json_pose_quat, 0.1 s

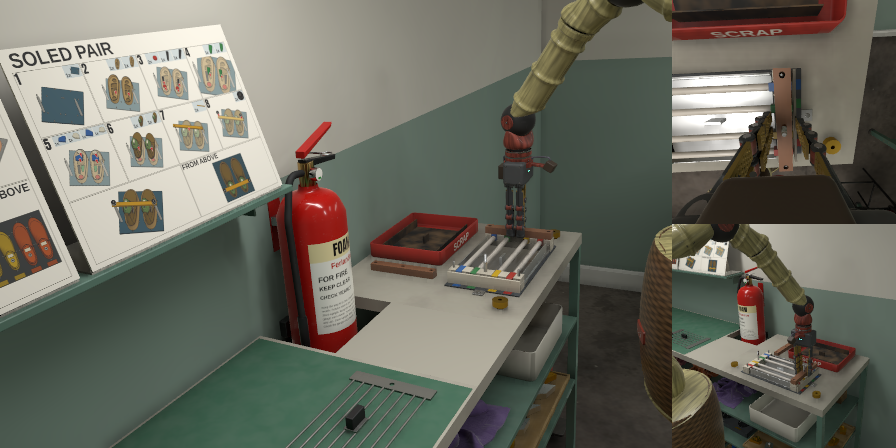R 429 -376 60, 0 -2 -100, -31 -95 1, 38. Base. Camera 462 1263 645, 25 -91 -32, -97 -23 -9
{"arm": {"position": [0.429, -0.376, 0.060], "rotation": [0.008, 0.987, -0.159, 0.001], "gripper": 0.038}, "base": [0.000, 0.000, 0.000]}

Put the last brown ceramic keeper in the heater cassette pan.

{"arm": {"position": [0.430, -0.376, 0.079]}}
